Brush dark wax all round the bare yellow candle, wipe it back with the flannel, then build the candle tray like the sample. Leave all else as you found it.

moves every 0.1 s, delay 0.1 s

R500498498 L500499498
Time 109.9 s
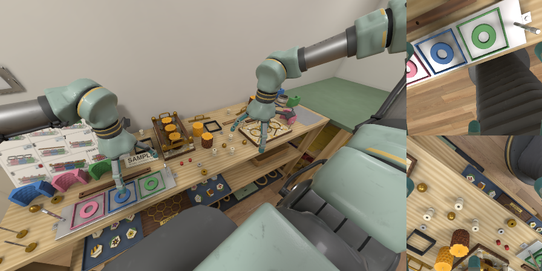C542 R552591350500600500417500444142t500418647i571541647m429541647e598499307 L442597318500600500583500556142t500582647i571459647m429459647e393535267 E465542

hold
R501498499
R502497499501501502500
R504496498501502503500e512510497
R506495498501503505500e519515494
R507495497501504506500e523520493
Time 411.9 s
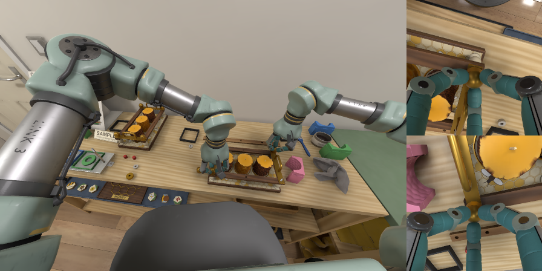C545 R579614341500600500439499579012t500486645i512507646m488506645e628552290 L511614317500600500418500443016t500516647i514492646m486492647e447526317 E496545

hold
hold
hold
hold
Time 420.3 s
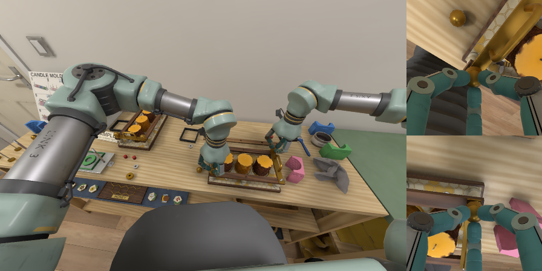C545 R579614341500600500581500441011t500486646i512506646m488507645e626540290 L511614317500600500563500578012t500514646i512493645m487493645e443538320 E496545

R499501499500573500500e500507502 L499501498499573500500
R499501499500573500500 L499501499499573500500
R499501498500573500500 L499501499500573500500
R499501499500574500500 L499501499500573500500
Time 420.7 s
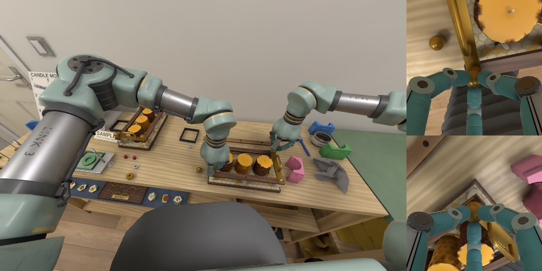C545 R579614341500600500501500400011t500486646i512506646m488507645e627543290 L511614317500600500600500496012t500514646i512493645m487493645e444533319 E496545

R499501499500574500500i494500498 L499501499500573500500
R500501499499573500500 L499501499500573500500
R500501499500573501500e500508501 L499501499499573500500
R500501499500573500500 L499501499500574500500
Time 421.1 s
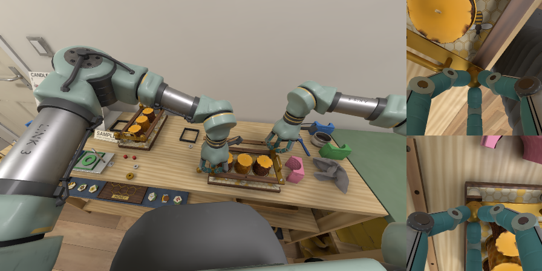C545 R579614341500600500434500425011t500486646i511507646m487507645e627546291 L511614317500600500572500431012t500514646i512493644m487493645e445530319 E496545

R499501499500573500500 L499501499500574500500
R499501499500573500500 L499501499500573499500
R499501499500573500500 L499501499499573500500
R500501499500572500500 L499501499500572500500i499503500m505501498
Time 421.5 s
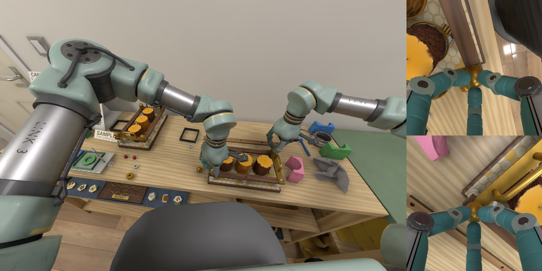C545 R579614341500600500400500508011t500486645i511507646m487507645e628549291 L511614317500600500487500401012t500514646i512493644m487493645e446527318 E496545

R500501499500567500500 L499501499500566500500
R500501499500559500500 L499501499500558500500
R500501499500545500500e499506502 L499501499500545500500
R500501499500532500500t500503498i495498498m504497498 L499501499500533500500
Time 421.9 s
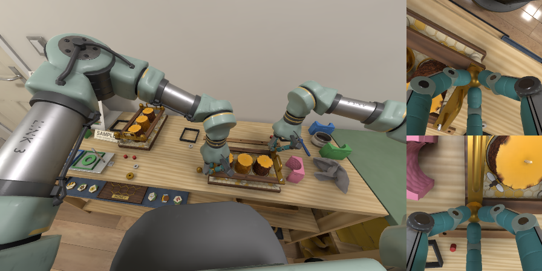C545 R579614341500600500424500565011t500487645i511507646m487507645e628551290 L511614317500600500432500427012t500514646i512494645m487493645e447526317 E496545

R500501499500519500500 L499501499500519500500
L499501499500510500500i498502499
R500501499500504500500i495499498m504496498
Lm503502499
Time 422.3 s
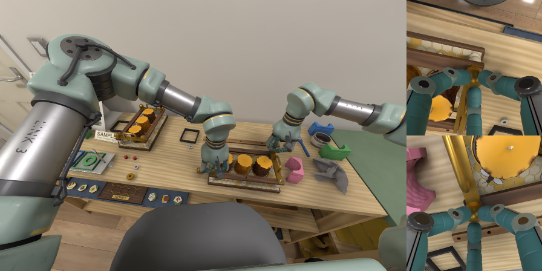C545 R579615341500600500440500580011t500487644i511507646m488507645e628553290 L511615317500600500417500444012t500514646i513494645m488493645e447526317 E496545

hold
hold
Rt500501500i497499499m502498499 Lt500498499i499501499m502501499
Rt500501500i499500500m501500500 Lt500499500i500500501m500500499
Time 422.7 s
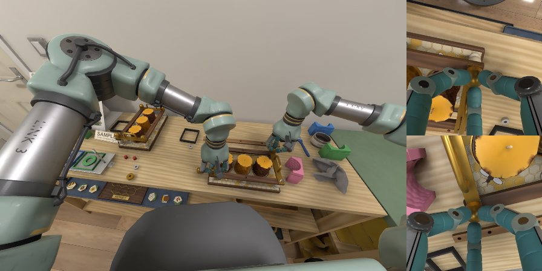C545 R579615341500600500440500580011t500487645i511507646m488507645e628553290 L511615317500600500417500444012t500514646i513494645m488493645e447526317 E496545

Rt500498500i501501500m499501500 Lt500502500i501499500m499499500
Rt500497500i503502500m497501500 Lt500503500i503499500m497498500
Rt500497500m497501500 Li503499500
Lt500502500
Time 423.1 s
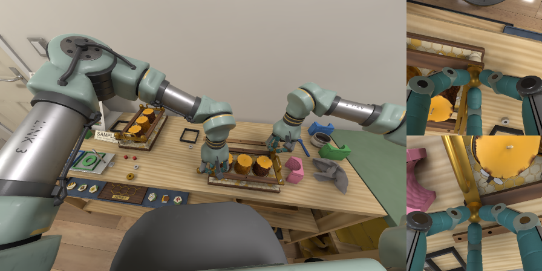C545 R579615341500600500440500580015t500485645i513508646m486508645e628553290 L511615317500600500417500444016t500516646i514493645m486492645e447526317 E496545

hold
R499499499 Li501499500m501500500
R499498499500496500500 L500498499500496500500
R499497499500489500500 L500497499500488500500
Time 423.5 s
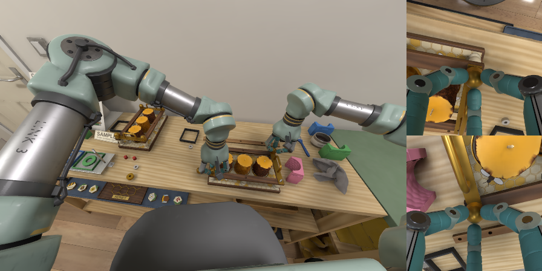C545 R579615341500600500440500580018t500484645i514509646m485509645e628553290 L511615317500600500417500444019t500517646i516492645m485491645e447526317 E496545

R499496499500476500500 L500496499500476500500
R499496499500463500500 L499496499500463500500i499500500
R499497499500449500500 L499497499500450500500t500501500m499500500
R499497499500439500500t500499500i502501500 L498498499500438500500t500502501i501499501m498499501
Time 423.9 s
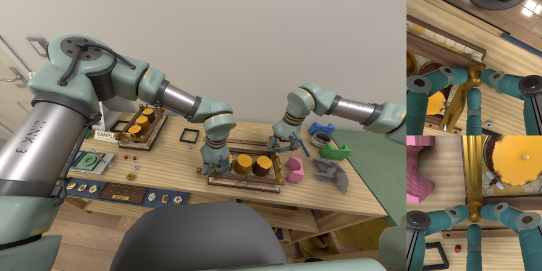C545 R579615341500600500415500553018t500484645i515509646m485509645e628552290 L511615317500600500443500418019t500518646i515492645m485491645e447526317 E496545

R499498499501431500500t500498501m499501501 L499499499500431500500
R499498499501428500500t500497501i502501500m498501501 L499499499500428500500i502498501m498499501
R499498499501426499500e498490502 L499499499501427500500t500501500
R499498499500426499500t500498501i501500501 L499499498501426500500
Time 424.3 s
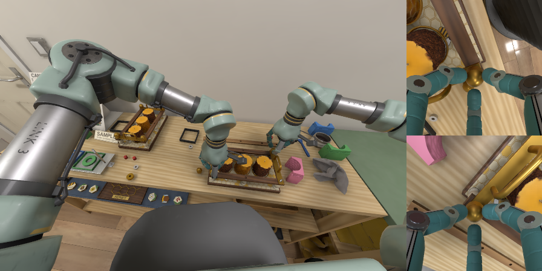C545 R579615341499600500403500476022t500481646i516510646m483510646e628550290 L511615317500600500519500402023t500520646i517490646m483490646e446529318 E496545

R499498499500426499500 L499499498501426500500
R499499498500426500500t500499501 L499499498500426500500
R499499499500426500500 L499499499500426500500
R499499499500426500500e497491502 L499498499500425500500
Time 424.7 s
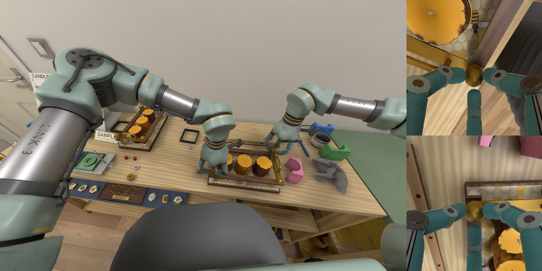C545 R579615341500600500445500417024t500480647i517510647m483510646e627548290 L511615317500600500580500441024t500520646i517490646m483490646e445531318 E496545

R499498499501426500500 L499499499500425500500
R499498499501426500500 L499499499500426500500
R499498498500426500500 L499499499500426500500
R499498499500426499500 L499499499500426500500
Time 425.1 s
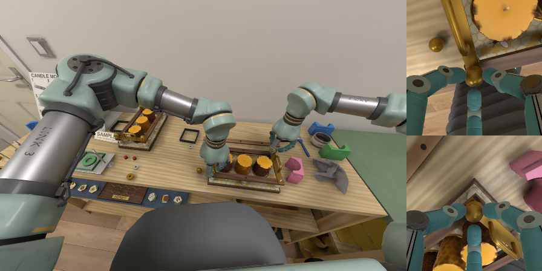C545 R579615341500600500536500407024t500480647i517510647m483510646e627544290 L511615317500600500595500531024t500520646i517490646m483490646e444534319 E496545

R499498499500426499500e496490503 L499499499500426500500
R499498499500426500500 L499499499500426501500
R499499499500429500500 L499499498500430501500
R500500498500436500500 L499500498500436501500
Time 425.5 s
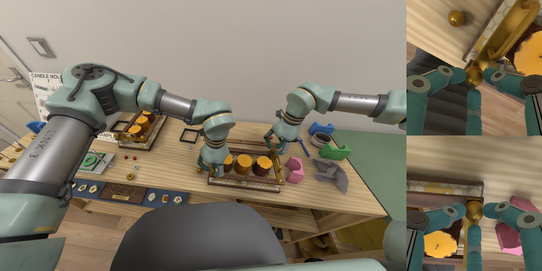C545 R579615341500600500593500464024t500480647i517510647m483510646e626541290 L511615317500600499540501592024t500520646i517490646m483490646e443539320 E496545

R499500499500447500500 L499501499501447500500
R499500499500460500500 L500501499501460500500
R499500499500474500500 L499500499500474500500
L499500498500486500500
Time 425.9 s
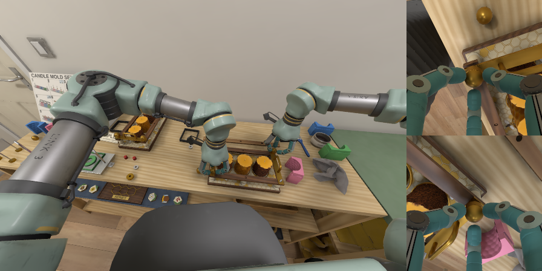C545 R579615341500600500599500512024t500480647i517510647m483510646e626540291 L511615317500600500493500600024t500520646i517490646m483490646e442541321 E496545

hold
R499498499501498500500
hold
R499498499
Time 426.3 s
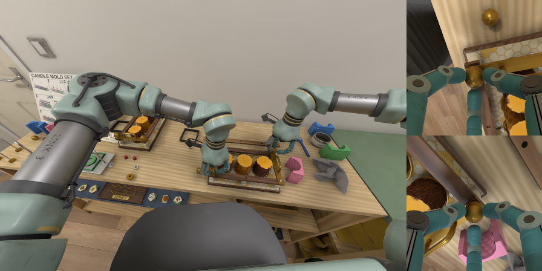C545 R579616341500600500598500520024t500480647i517510647m483510646e626540291 L511616317500600500484500599024t500520646i517490646m483490646e442542321 E496545

Rt500505500i496497500m503498501 Lt500496500i498501500m502501500
Ri495497500 Li497502500m503502500
Rt500506500i495497500m504497500 Lt500496500
Rt500500499i499499499m505497499 Lt500501500i497502500m503502500
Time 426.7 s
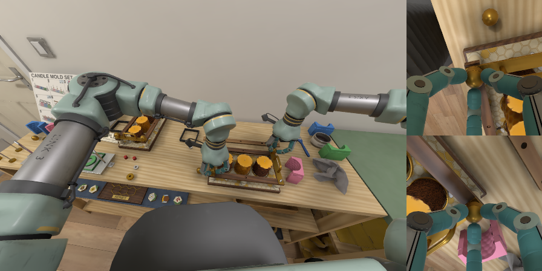C545 R579615341500600501598500520017t500484647i514508648m485509647e626540290 L511616317500600500484500599019t500517647i515491646m485491646e442542321 E496545

Rt500504498i495497497m505497497 Li496502500m499500500
Rt500507496i491495495m508495495 Lt500496498i497502498m503502498
Rt500507497m507496496 Lt500490496i491505495m510505495
Ri493496497 Li491505494
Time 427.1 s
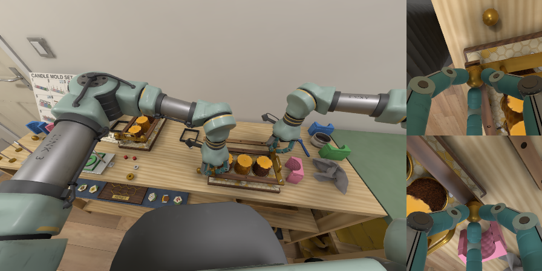C545 R579615341500600501598500520012t500485646i512507646m488507646e626540291 L511615317500600500484500599017t500517646i514492646m486492646e442542321 E496545

R499500498500501500500 L499499499500501500500t500495498i495503497m505503498
R499500498500508500500t500504499 L499499499500508500500t500497499
R499500498499517500500 L499500499500517500500i497502499
R499500499499531500500 L499500499500531500500
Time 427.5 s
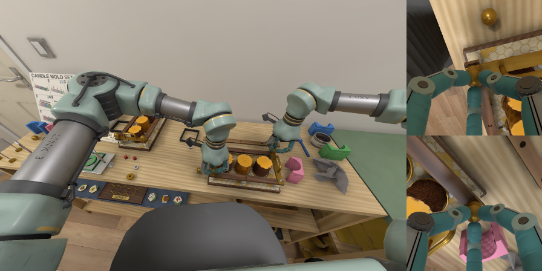C545 R579615341500600501599500513011t500486646i512507646m489507645e626540290 L511615317500600500492500600012t500515646i512493645m488493645e442542321 E496545

R500500499499544500500m504496498e499503502 L499500499500544500500m504501498
R500500499500557500500 L499500499500557500500
R500500499500566500500 L499500499500566500500
R499500499500572500500 L500500499500571500500
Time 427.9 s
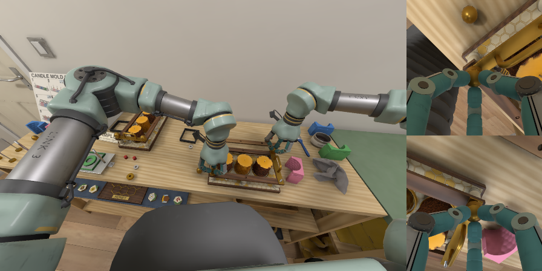C545 R579615341500600500594500466011t500486646i512506646m489507646e626541291 L511615317500600500539500592012t500514645i512492645m488493645e443539321 E496545

R499501499500574500500 L500500499500573500500
R499501499500575500500 L499500499500574500500
R499501499500575500500e500508502 L499500499499575499500
R499501499500575500500 L499500499499575499500
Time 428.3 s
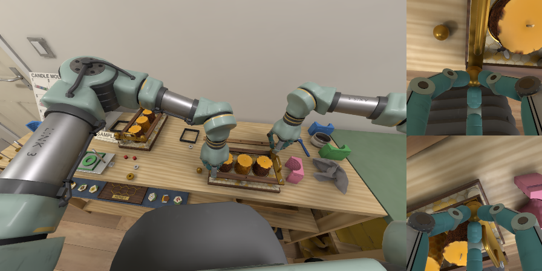C545 R579615341500600500538500408011t500486646i512506646m489507646e627543291 L511615317500600500594500534012t500514645i512492645m488493645e444535320 E496545

R500501499500575500500 L499500499500575500500
R500501499500575500500 L499500499500575500500
R500501499500575500500 L499500499500575500500
R500501499500575500500 L499500499500574500500i498504498m504500499
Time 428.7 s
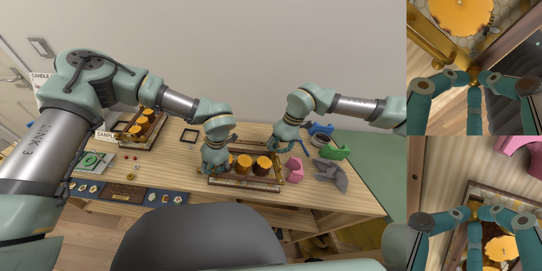C545 R579615341500600500447500415011t500487646i512506646m489507646e627547290 L511615317500600500582500442012t500514645i512492645m488493645e446531319 E496545

R500501499500575500500e500507501 L500500499500574499500
R500501499500575500500 L499501499500574500500
R500501499500575501500m503495498 L499501499500574500500i498504499
R500501499500575501500 L499501499500574500500
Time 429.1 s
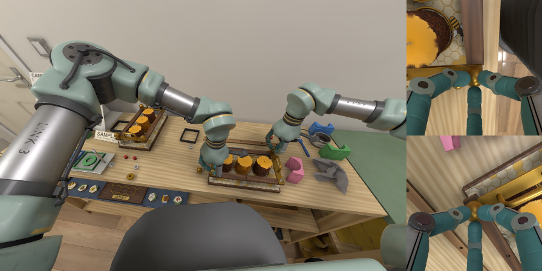C545 R579615341500600501404500473011t500487646i512506646m489508646e628549290 L511615317500600500521500402011t500514645i512492645m488493645e446528318 E496545

R500501499500574501500 L499501499500573500500
R499501499499568500500i493499497 L499501499500568500500
R499501499499560500500 L499501499500560500500m505499498
R500501499499547500500i492501497m503494498 L499501499499547500500
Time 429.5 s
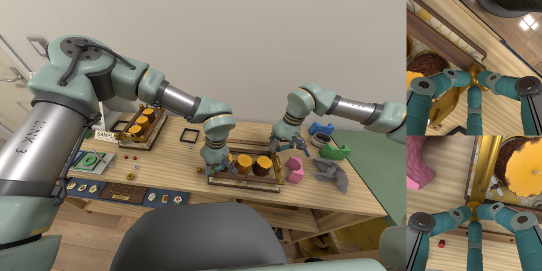C545 R579615341500600500414499551010t500488646i513505646m489508646e628552290 L511615318500600500444501417011t500513645i511493645m488493645e447526317 E496545

R500501499500534500500 L499501499499533500500
R500501499500521500500 L499501499500519500500
hold
hold
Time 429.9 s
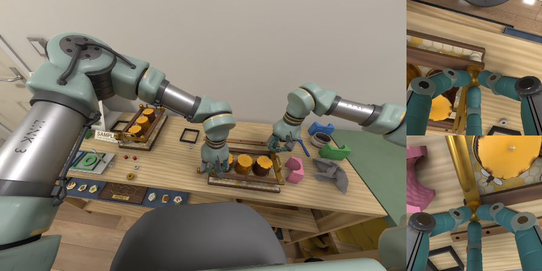C545 R579615341500600500440499580010t500488645i512505646m489507646e628554290 L511615317500600500417500444011t500513645i511493645m488493645e448525317 E496545

L499501499500501500500
Ri492501497
hold
hold
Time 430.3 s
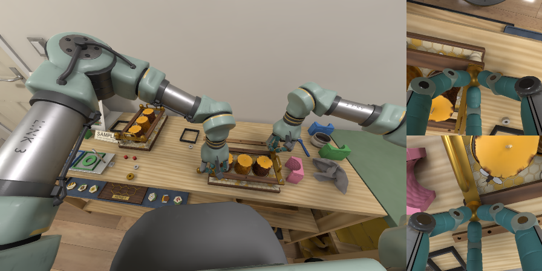C545 R579615341499600500440499580010t500488645i512506646m489507646e628554290 L511615317500600500417500445011t500513645i511493645m489492645e448525317 E496545

Rt500501500i496500499m501497499 Li499502499m502500499
Rt500499500i500499500m501500500 Lt500501500i499500500m500501500
Rt500498500i502500500m499501500 Lt500502500i501499500m499499500
Rt500497500i503501500m497502500 Lt500503500i503499500m497498500
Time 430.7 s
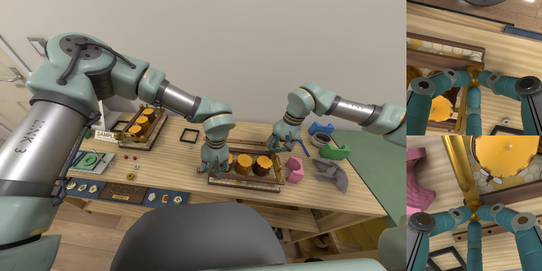C545 R579615341499600500440499580010t500487646i512506646m489507646e628554290 L511615317500600500417500445012t500514645i511492645m488493645e448525317 E496545

Rt500496500i504502500m495502500 Lt500504500i505498500m496497500
Rt500492501i507505501m492504501 Lt500507501i507497501m494497501
Rt500491501i508506501 Lt500508501i507496501m495497501
Rt500494501i506505501 Lt500505501i505498501m496498501
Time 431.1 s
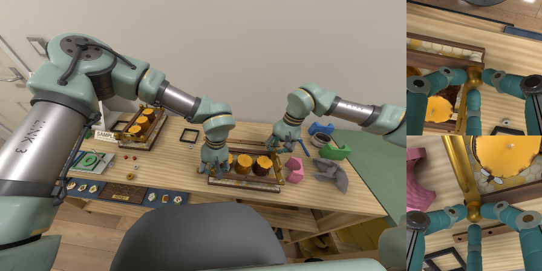C545 R579616341500600500441500580026t500479646i519510646m482511646e628554290 L511616317500600500417500444026t500521646i518489645m483490645e447526317 E496545

Ri502502500 Lm497499502
Rm499500500 Li501500501m497499502
R499498499500496500500 L499498499500496500500
R499497499500488500500 L499497499500490500500
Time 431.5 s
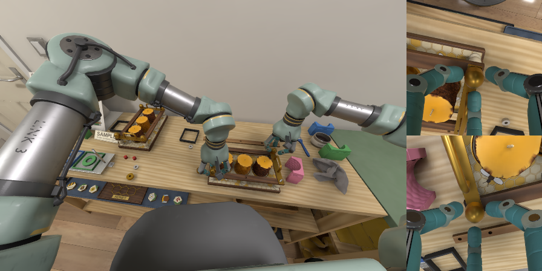C545 R579615341500600500440500580031t500476647i521512646m480512647e628554290 L511616317500600500417500444031t500524646i520488646m480489647e447526317 E496545

R499496499500475500500 L499496499500478500500
R499496499500460499500e498490502 L499497499500466500500
R499497499500447499500 L499498499500453500500m500500499
R499498499500436500500 L499499499500443500500
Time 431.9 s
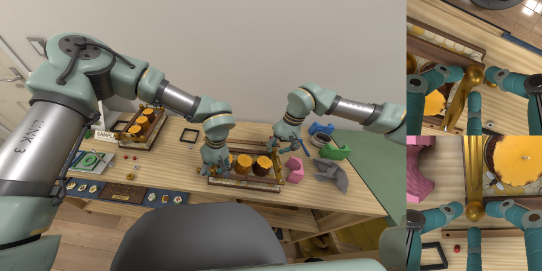C545 R579615341500600500419500558031t500476647i521512646m480512647e628553290 L511615317500600500435500424031t500524646i520488647m479488647e447525317 E496545

R499498499500429500500 L499498499500437500500
R499498499500425500500 L499499498500436500500
R499499498501424500500 L499499498500442500500
R499499499501424500500 L499500498500452500500
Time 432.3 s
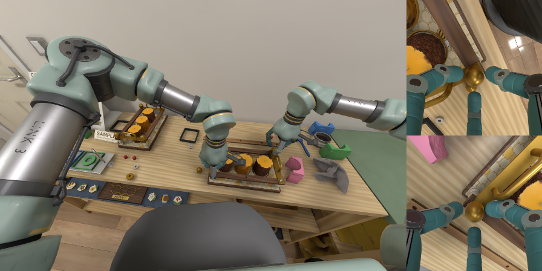C545 R579614341500600500404500471031t500476647i520512646m480512647e627549290 L511614317500600500507500400031t500524646i520488647m479488646e446527317 E496545

R499499498500424500500e497488502 L499502499500466500500
R499499499500423499500i501500501 L500506499500480500500
R499498499500424499500 L500507499
R499498499501426500500 L499506498
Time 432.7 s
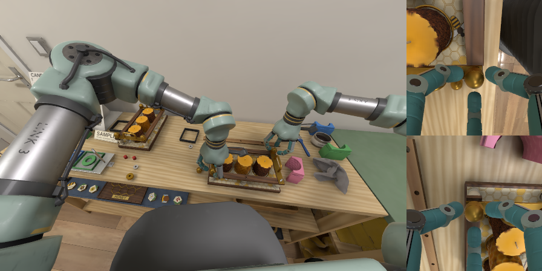C545 R579614341500600500451500413031t500476647i521512647m480512647e627546290 L511616317500600500536500407031t500524646i520488647m479488646e446528318 E496545

R499498499500433500500
R499498498500444500500
R499501499500460500500 L499499499
R499506499500476500500
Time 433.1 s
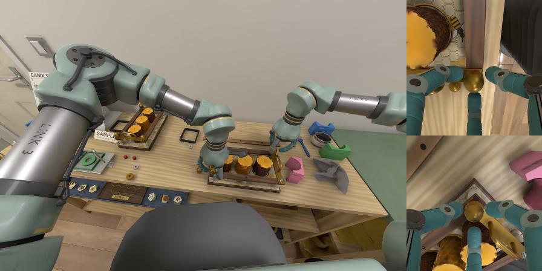C545 R579614341500600500522500402031t500476647i520512647m480512647e627543290 L511617317500600500537500407031t500524646i520488647m479488646e446530318 E496545

R499508499500488500500
hold
hold
hold
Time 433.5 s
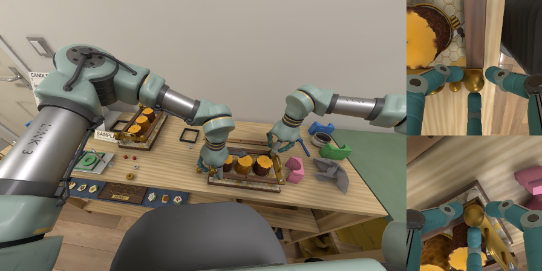C545 R579617341500600500537500407031t500476647i520512647m480512647e626544291 L511617317500600500537500407031t500524646i520488647m479488646e446530318 E496545

hold
Rt500504500i496498500m504498500 Lt500497500i496502500m503501500
Rt500505500i495497500m504497500 Lt500496500m504502500
Rt500505500i495497500m504497500 Li495503500
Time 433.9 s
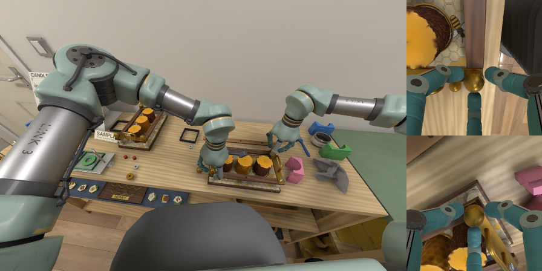C545 R579617341500600500537500407025t500480647i518511647m482510647e626544291 L511617317500600500537500407026t500521646i518490647m481489646e446530318 E496545

Rt500505500i495497500m505497500 Lt500496501i495503500m504502501
Rt500502499i498498499m502499499 Lt500496500i499500499m504502500
Rt500510495i486492492m513493493 Lt500497499i494503497m505503498
Rt500519489i475486483m524486484 Lt500488494i482510490m516509491
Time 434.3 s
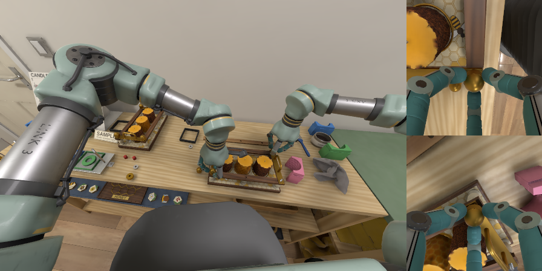C545 R579617341500600500537500407022t500481647i517510648m484509647e626544291 L511617317500600500537500407022t500519647i517490647m483490647e446530318 E496545

R499499499t500525485i469482476m530483477 Lt500483490i476514485m522513485
Ri470483478 Lm521512486
Rt500523487
R499499498501501500500t500518491i476488485m523486485 Lt500484492
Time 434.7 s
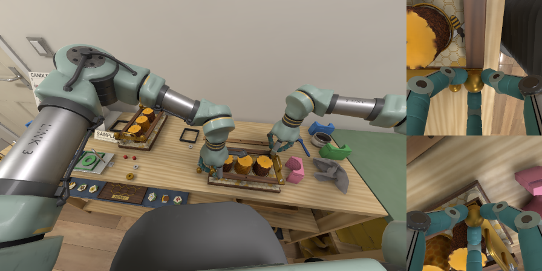C545 R579617341500600500537500407018t500483646i515507646m485509646e626544291 L511617317500600500537500407019t500518646i515491646m485491646e446530318 E496545

R499499498501504500500t500516492i478491488m521487487 L499498499500504500500
R499499498500509500500t500517491i477490486m523487485 L499498499500508500500
R499499499500516500500t500520489i474489483m525485482 L499498499501516500500
R499499499500523500500t500522487i471488480m528483479 L499498499501522500500
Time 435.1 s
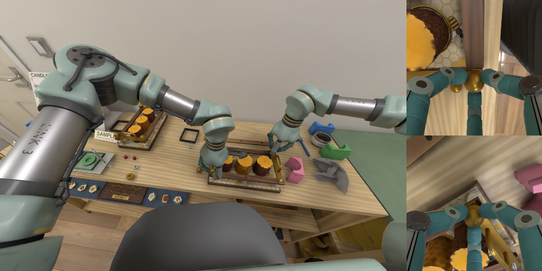C545 R579617341500600500529500404018t500483646i516506646m486509646e627545290 L511617317500600500529500404019t500518646i515491646m484492646e446530318 E496545

R499499499500530500500t500523486i469488479m528482478 L499498499500530500500
R500499498500535500500t500523487 L499498499500535500500i479515486m522509487
R500499498500538500500i469489479m528481478 L499498499500538500500
R500499498500538500500 L499498498500538500500
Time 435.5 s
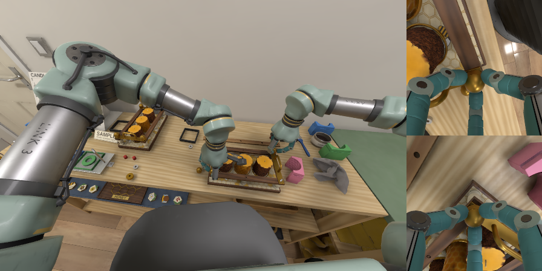C545 R579617341500600500498500400018t500483645i515506645m486509646e627546291 L511617317500600500498500400019t500518646i514490646m484493646e447529318 E496545

R499499498500535500500e500503501 L499498498500535500500t500482491i477517484m525509485
R499499499500531500500 L499498498500531500500t500480489i475519481m528510482
R499499499500524500500i468490480m528480478 L499498499500524500500t500477487i472520478m531512479
R499499498500518500500 L499498499500517500500
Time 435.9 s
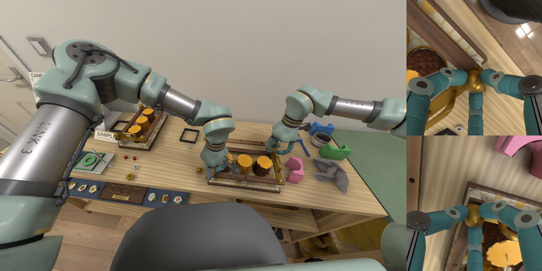C545 R579617341500600500460500408017t500483645i516506645m486510646e627547290 L511618317500600500461500408019t500517645i514490646m484493646e447528317 E496545

L499498499500510500500t500478487i473521478m531511479
Ri468491479m527479478
hold
Ri467492480
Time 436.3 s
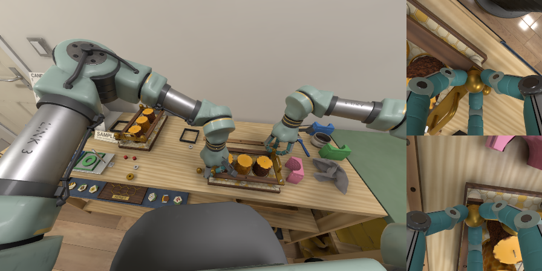C545 R579617341500600500450500414017t500483645i516506645m486509646e627548290 L511618317500600500450499413018t500517645i514490646m484493646e448528317 E496545

hold
Li474522478m532510479
Rt500512495i483494492m515488491 Lt500488494i485512491m517506491
Rt500499500i500499500m501500500 Lt500499500i499500500m500501500
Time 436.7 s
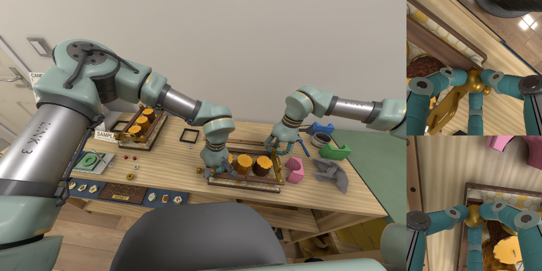C545 R579617341500600500450500414018t500483646i516506646m485509646e627548290 L511618317500600500450500413019t500517645i514490646m484493646e448528317 E496545

Rt500499500i501501500m499501500 Lt500501500i501499500m499499500
Rt500498500i502502500m498501500 Lt500502500i502499500m498499500
Rt500498499m498501499 Lt500502499i502499499m499498499
Ri501502500
